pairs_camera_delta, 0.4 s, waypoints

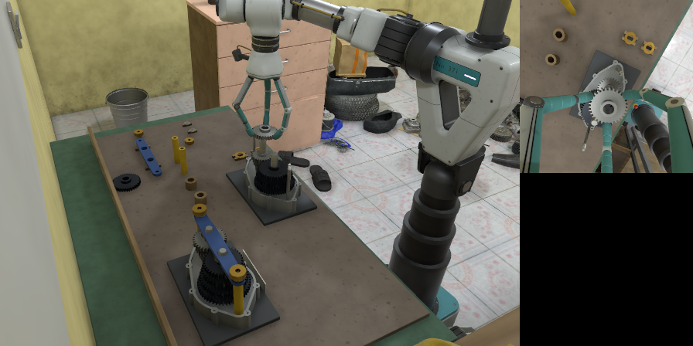R 9 -104 1078, -1 82 57, 93 -20 31, 56, tips 0 -31 198, 31 19 199, -31 19 199. Base. Camera 1563, 1 -82 -57

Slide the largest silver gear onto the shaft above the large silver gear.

position x=-1 y=+1 z=+13 rotation rx=+0.4 ry=+0.0 rz=-0.1 grip=-15 thumb thumb_x=+0 thumb_y=+26 thumb_z=-7 index index_x=-40 index_y=-19 index_z=-15 middle middle_x=+40 middle_y=-20 middle_z=-15 | base forward=+0 left=+0 turn_left=+0.0
